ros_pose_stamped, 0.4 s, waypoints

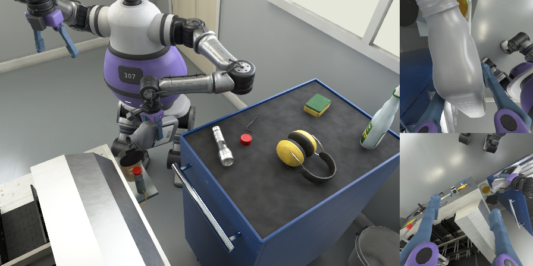R 485 -52 1259, 0 0 -100, 0 100 0, 100. L 419 195 900, 4 -3 -100, -50 -86 0, 55. Camera 1166 556 1746, -67 -16 -72, -24 97 1
right_pose: {position: {x: 0.4846, y: -0.0519, z: 1.2588}, orientation: {x: 0.000, y: -1.000, z: -0.001, w: 0.000}}
right_gripper: {position: 0.1000}
left_pose: {position: {x: 0.4193, y: 0.1954, z: 0.9001}, orientation: {x: 0.965, y: -0.260, z: 0.022, w: 0.008}}
left_gripper: {position: 0.0553}

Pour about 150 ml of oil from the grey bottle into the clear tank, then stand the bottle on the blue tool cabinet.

right_pose: {position: {x: 0.4843, y: -0.0522, z: 1.2590}, orientation: {x: 0.000, y: -1.000, z: -0.001, w: 0.000}}
left_pose: {position: {x: 0.4187, y: 0.1952, z: 0.9017}, orientation: {x: 0.965, y: -0.260, z: 0.023, w: 0.008}}
left_gripper: {position: 0.0464}
